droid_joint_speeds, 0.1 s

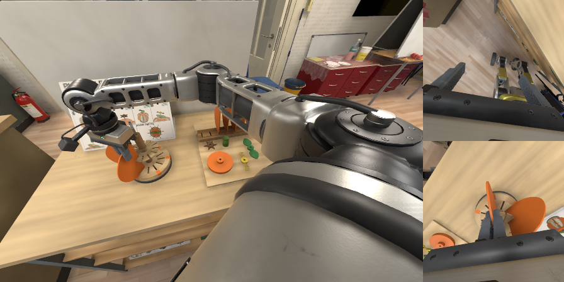R joints 83 24 -86 84 -96 91 -56, 493 -88 144, 0 0 -100, 90 43 0, 3. L joints 108 71 -77 134 -64 106 -112, 280 250 302, 0 0 -100, 0 -100 0, 110. Torso joints 448. Base. Head -48 45. Camera 94 -60 503, 47 -52 -71, -74 -67 0

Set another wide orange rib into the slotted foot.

[0.00, 0.00, 0.00, 0.00, 0.00, 0.00, 0.00, 0.87, 0.00, 0.00, 0.00, 0.00, 0.00, 0.00, 0.00, 0.00, 0.000, 0.000, 0.000, 0.00, 0.00, 0.00]
